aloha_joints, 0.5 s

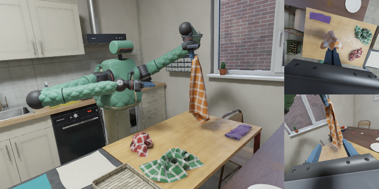R joints 81 72 -79 138 -121 10 31, 624 -133 499, 50 86 -9, 87 -50 0, 69. L joints 121 37 -95 100 103 -92 63, 769 113 633, 26 0 -97, 0 -100 0, 3. Torso joints 691. Base. Camera 1498 -898 707, -77 60 -23, 63 78 -8
[2.115, 0.652, -1.658, 1.750, 1.800, -1.613, 1.093, 0.03, 1.420, 1.263, -1.376, 2.407, -2.115, 0.182, 0.544, 0.63, 0.691, 0.000, 0.000, 0.000]

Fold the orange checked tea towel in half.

[2.115, 0.652, -1.658, 1.750, 1.799, -1.613, 1.093, 0.03, 1.420, 1.263, -1.376, 2.406, -2.115, 0.182, 0.543, 0.63, 0.691, 0.000, 0.000, 0.000]
